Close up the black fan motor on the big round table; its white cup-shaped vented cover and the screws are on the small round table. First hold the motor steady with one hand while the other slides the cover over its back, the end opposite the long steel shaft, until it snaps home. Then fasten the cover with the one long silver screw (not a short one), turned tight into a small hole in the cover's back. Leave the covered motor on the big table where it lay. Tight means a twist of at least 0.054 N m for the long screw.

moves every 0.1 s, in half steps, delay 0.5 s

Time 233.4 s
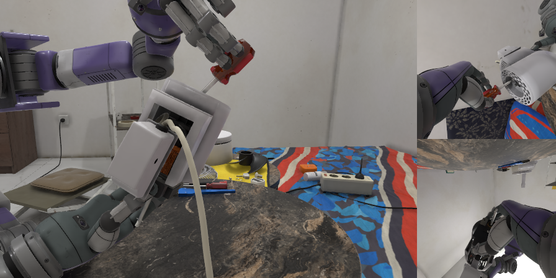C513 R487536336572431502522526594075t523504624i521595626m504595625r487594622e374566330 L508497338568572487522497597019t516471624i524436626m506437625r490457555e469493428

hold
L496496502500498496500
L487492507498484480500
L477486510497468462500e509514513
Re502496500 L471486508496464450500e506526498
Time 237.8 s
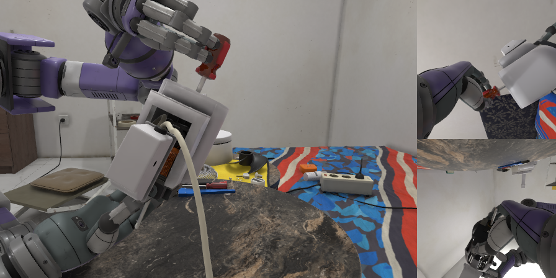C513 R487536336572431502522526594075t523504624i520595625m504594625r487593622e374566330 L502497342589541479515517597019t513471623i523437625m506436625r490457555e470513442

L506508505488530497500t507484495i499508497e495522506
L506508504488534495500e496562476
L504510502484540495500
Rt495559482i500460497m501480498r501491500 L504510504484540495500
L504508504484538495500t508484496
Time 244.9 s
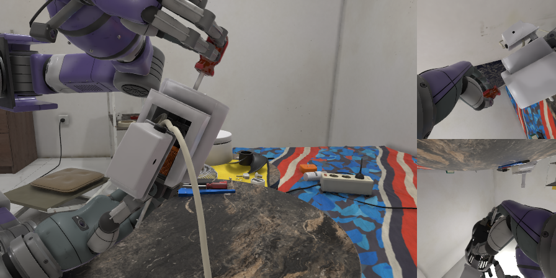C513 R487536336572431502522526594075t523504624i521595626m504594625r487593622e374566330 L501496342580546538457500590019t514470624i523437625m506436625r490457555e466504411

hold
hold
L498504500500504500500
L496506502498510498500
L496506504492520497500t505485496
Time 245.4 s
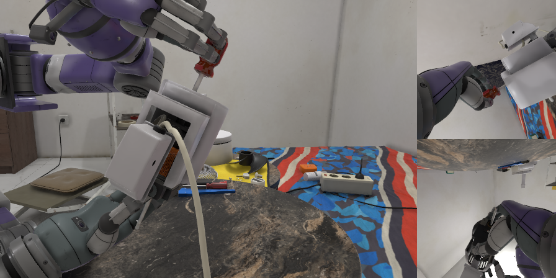C513 R487536336572431502522526594075t523504624i521595626m504594625r487593621e374566330 L501496342580545538457500590019t513470624i523437625m506436625r490457555e466504411

L496506506488530497500
L497508508486538495500
L497508508486542495500
L497506508486540495500
L497506508486538495500
L498506504492524497500
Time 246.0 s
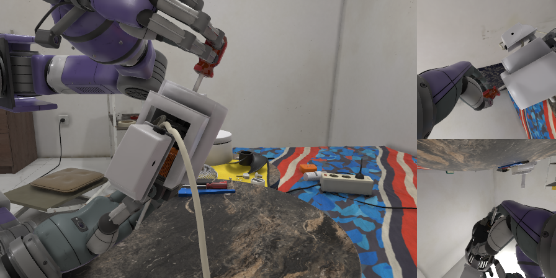C513 R487537336572431502522526594075t523504624i521595626m504594625r487593621e374566330 L501497342584545530464504593019t513471624i523437625m506436625r490457555e468506415

Le499516512
hold
Lt506484496i499508498
hold
hold
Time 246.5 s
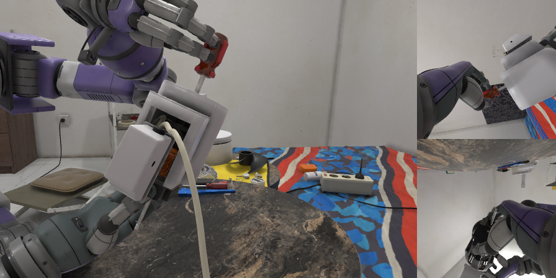C513 R487537336572431502522526594075t523504624i521595626m505594625r487593621e374566330 L501497343591542493499518598019t513471624i523437625m506436624r490457555e470515434

L500496500
L502490502
L502488502500498500500
L502488500502494502500
L504492496508478505500
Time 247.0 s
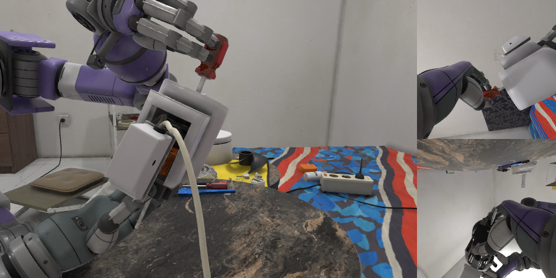C513 R487536336572431502522526594075t523504624i521595626m504594625r487593621e374566330 L501497343591541489503519598019t514471624i523437625m506436624r490457555e470517435

L502494494515462509500
L499496490519452511500t501485495i499510497
L499496492519452509500
L500498494517462507500e483460433
L498498496512474505500
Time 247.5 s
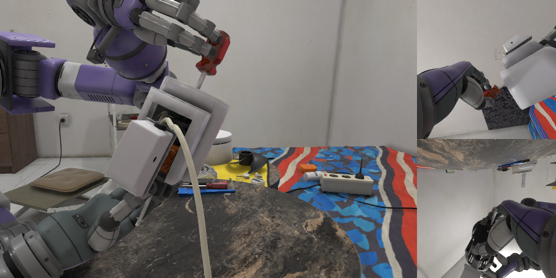C513 R487536336572430502522526594075t523504624i521595626m504594625r487593622e374566330 L502495343590542491501518598019t517470624i523436625m506437624r490457555e470515434

L498498498506486502500
hold
hold
Lt500485495
hold
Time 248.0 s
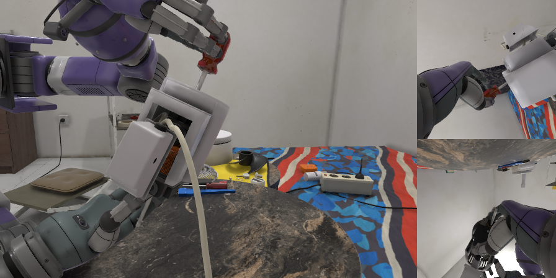C513 R487536336572430502522526594075t523504624i521595626m504594625r487593622e374566330 L502495343582548532463502593019t516470624i523436625m506437624r490457555e467506413

L500500500
hold
hold
hold
L500500500
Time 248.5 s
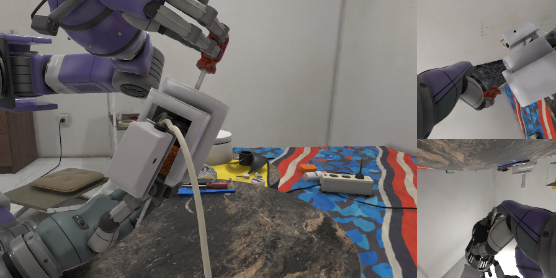C513 R487536336572431502522526594075t523504624i521595626m504594625r487593622e374566330 L502495343579547538457499590019t516470624i523436625m506437624r490457555e466504410

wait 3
L500500502500500502500
L500500500500502504500
L500502500500502504500
L498502500
L498502500
hold
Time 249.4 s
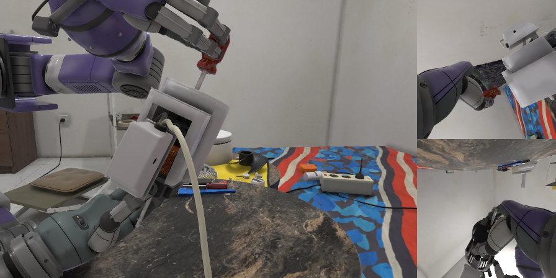C513 R487536336572431502522526594075t523504624i521595626m504594625r487593622e374566330 L502495342579547538457499590019t515470624i523436625m506436624r490457555e466504410

hold
Rt497559482i500461497m499480498 L498500500
hold
hold
L500498500
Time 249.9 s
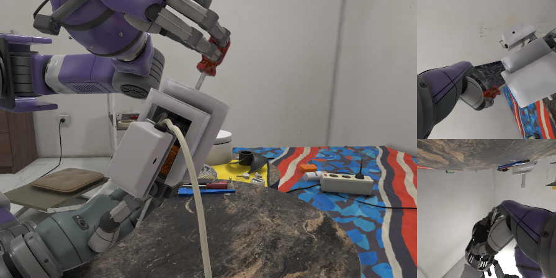C513 R487536336572431502522526594075t523504624i521595626m504594625r487593621e374566330 L502496342579549538458498591019t515470624i523436625m506436624r490457555e466504410

L500494500
hold
L498496502
L498500502
L498504500
L496504500
L496504500
hold
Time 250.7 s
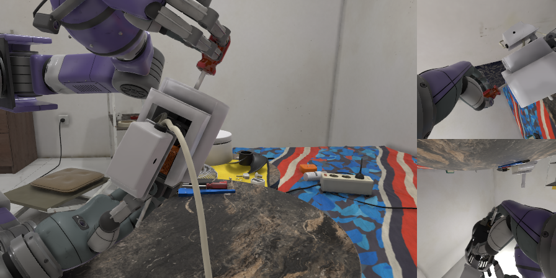C513 R487536336572431502522526594075t523504624i521595626m503594625r487593622e374566330 L502495342579549538458498591019t515470624i523436625m506436625r490457555e466504410

L498504498
hold
L498502500
hold
hold
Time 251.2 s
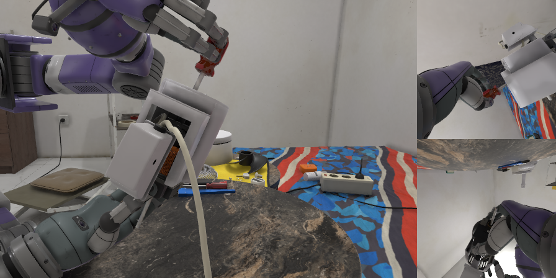C513 R487536336572431502522526594075t523504624i521595626m503594625r487593621e374566330 L501496343579549538458498591019t514470624i523436625m506436625r490457555e466504410

L500498500
L500496500
L500496498
hold
hold
L498502500
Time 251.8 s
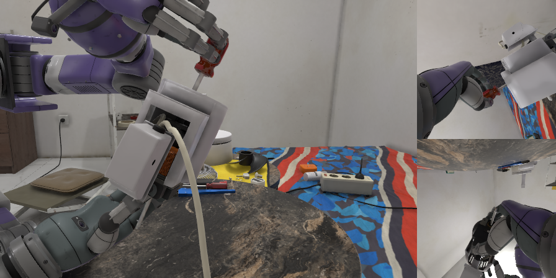C513 R487536336572431502522526594075t523504624i521595626m503594625r487593621e374566330 L501496342579549538458498591019t514470624i523436625m506436625r490457555e466505410

L498504498
L498506498
hold
L496502500
hold
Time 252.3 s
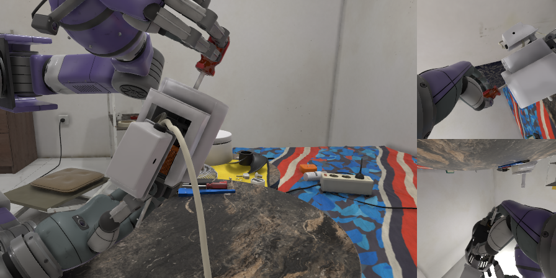C513 R487536336572430502522526594075t523504624i521595626m503594625r487593621e374566330 L502496342579549538458498591019t514470624i523437625m506436625r490457555e466504410

hold
L498502502496506500500
L498504502494512498500t504485496
L498504504494514498500
Rm501480498 L496504502494514498500
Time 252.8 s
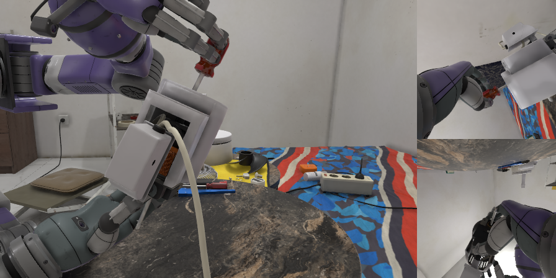C513 R487536336572431502522526594075t523504624i521595626m503594625r487593621e374566330 L501496342579549538458498591019t513470624i523437625m506436625r490457555e466505410

hold
hold
L500498502
L502494502t505485496
L504492502
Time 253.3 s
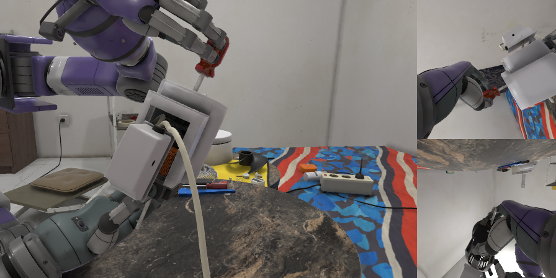C513 R487536336572431502522526594075t523504624i521595626m503594625r487593621e374566330 L501496342582549529466502594019t513470624i523437625m506436625r490457555e467507413

L502492502
L502494500504494500500
L500496496510488499500
L500498494510488501500
L500500498508490501500
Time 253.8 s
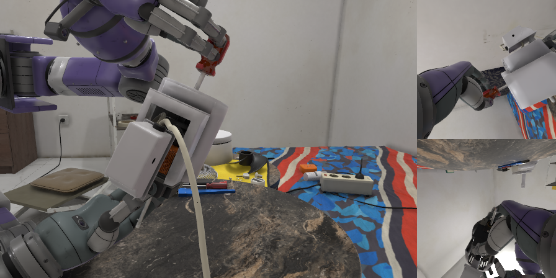C513 R487536336572430502522526594075t523504624i521595626m504594625r487593621e374566330 L502496342583549527468503595019t514471624i523437625m506436625r490457555e468507415

L498498500506494500500
L498498500
hold
hold
hold
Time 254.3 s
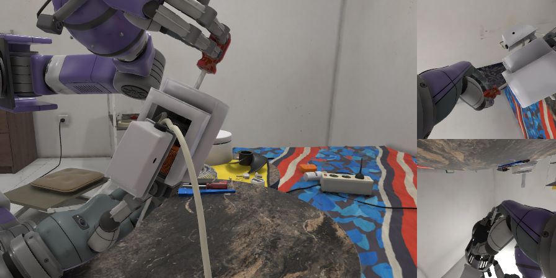C513 R487536336572430502522526594075t523504624i521595626m504594625r487593621e374566330 L502495342580548536461497592019t516471624i523437625m506437624r490457555e466505411

L498500500
L498502498
L498504498
hold
L498502500t501484496
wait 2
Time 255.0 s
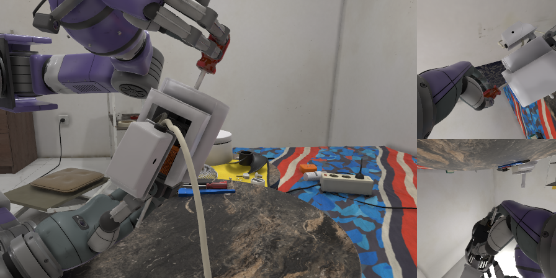C513 R487536336572431502522526594075t523504624i521595626m504594625r487593621e374566330 L502495342580547538459495591019t516471624i523437625m506437624r490457555e466504409

hold
L498502500
L496504500
L496506500
L496508498
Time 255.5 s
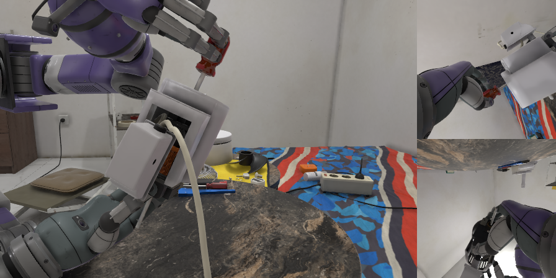C513 R487536336572431502522526594075t523504624i521595626m504594625r487593621e374566330 L502496342580547538459495591019t515471624i523437625m506437624r490457555e466504409

hold
hold
Lt504484495
hold
L498502500
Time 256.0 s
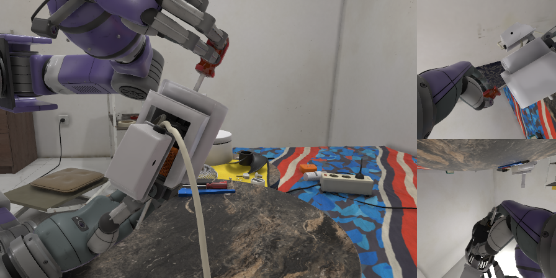C513 R487536336572431502522526594075t523504624i521595626m504594625r487593621e374566330 L501496342580547538459496591019t514471624i523437625m506437624r490457555e466505409

L500498502
L502494502
L502492502
L502490502498502500500
L502492506492508501500
L501494510486516499500
L499498512484520497500e516518551
L499500512482520495500
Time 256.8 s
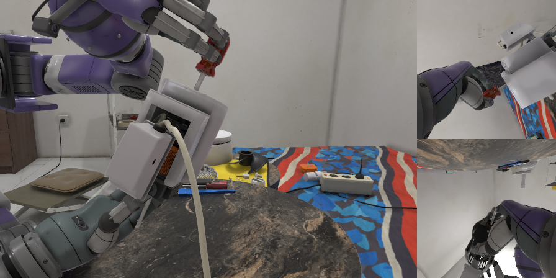C513 R487536336572430502522526594075t523504624i521595626m504594625r487593621e374566330 L502496342580547538459495591019t514471624i523437625m506437624r490457555e466505409

L499500512482520497500
L499502510484518497500
L498500506488512499500
Rt498559482i499461497m501480498 L500500502494506498500
hold
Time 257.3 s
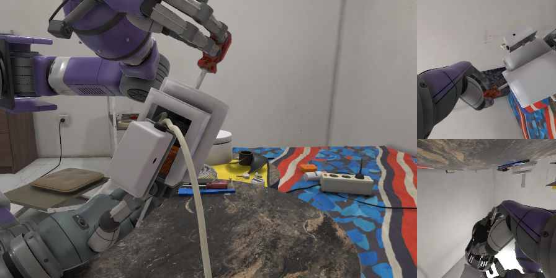C513 R487536336572431502522526594075t523504624i521595626m504594625r487593621e374566330 L502495343584549523471506595019t515471624i523437625m506437624r490457555e468507416

hold
hold
L498502500498500500500
L498504500
Lm500504499
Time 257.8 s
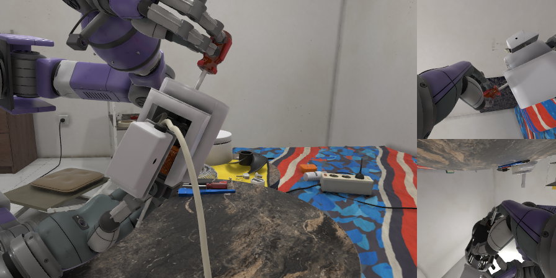C513 R487536336572431502522526594075t523504624i521595626m504594625r487593621e374566330 L502495344587549507482517597019t515471624i523437625m506437624r490457555e470512425

L498502500500500502500
L496502500
L498502500
L498502500
hold
hold
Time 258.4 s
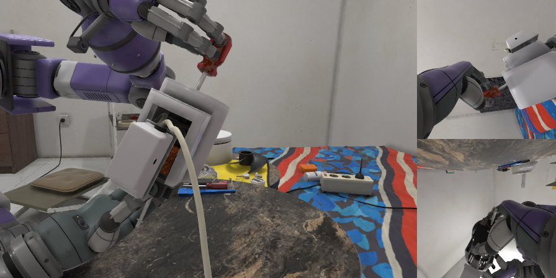C513 R487536336572431502522526594075t523504624i521595626m505594625r487593621e374566330 L502496344587549507482518597019t515471624i523437625m506436625r490457555e470513426

L498502500
L496506500
L496508498
L496508498500500500500
hold
hold
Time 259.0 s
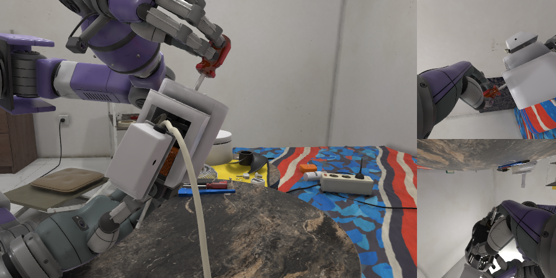C513 R487536336572431502522526594075t523504624i521595626m505594625r487593621e374566330 L502496344586550507482517597019t515470624i523437625m506436625r490457555e470513426

hold
L496504500498506500500
L496506502496514498500
L498506502494516498500
L500504502494514498500
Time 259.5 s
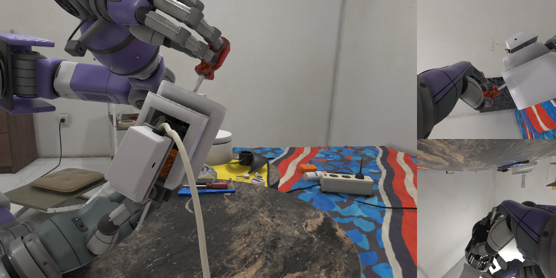C513 R487537336572431502522526594075t524504624i521595626m505594625r488593621e374566330 L501497344587550507482518597019t514470624i523436625m506436625r490457555e470514426

L498504500t505485496m500506498
hold
L496504498500502502500
hold
L498504500
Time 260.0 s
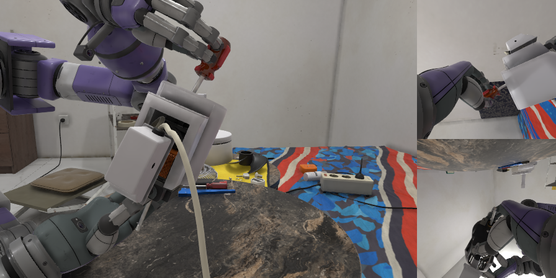C513 R487537336572431502522526594075t524504624i521595626m505594625r488593621e374566330 L502497344587549498490522597019t514470624i523436625m506436625r490457555e470516430

L498504500500504500500
L498506502494514498500
L498506504488526497500e495538539
L500508506486534495500e489552543
L502508506486536495500e487550543
